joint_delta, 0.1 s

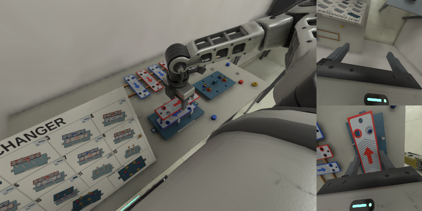R joints 91 71 -110 129 -108 83 150, 323 -306 928, 0 -17 -99, -100 0 0, 57. L joints -21 141 39 64 132 -113 10, 411 368 1352, 0 0 -100, 0 100 0, 110. Torso joints 467. Base. Head -36 52. Camera 100 -44 1332, 50 -36 -79, -59 -81 0

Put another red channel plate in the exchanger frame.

R495502498500495496504490 L501500500501500500500500
